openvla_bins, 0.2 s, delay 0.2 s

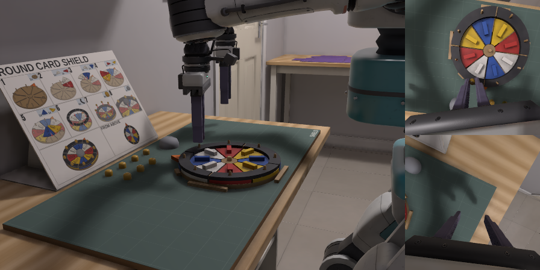R 76 -122 1275, 3 96 29, 17 -29 94, 71. L -9 3 993, 2 96 29, -16 29 -94, 16. Base. Camera 359, -2 -96 -29

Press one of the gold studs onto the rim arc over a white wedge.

128 128 128 128 128 128 142 128 132 129 128 128 127 0 128 128 128
